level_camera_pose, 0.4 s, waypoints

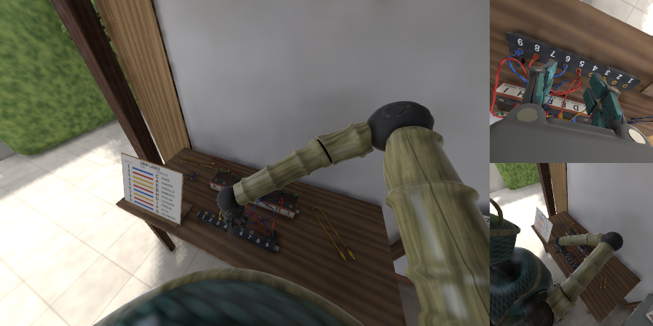R -36 684 371, 6 98 18, -93 -1 36, 60. Base. Head 23 42. Camera 859, 0 66 75, 100 0 0
R491671343506598518407499536060 B500500500 E500500

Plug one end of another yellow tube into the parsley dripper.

R532672337501600505402500518060
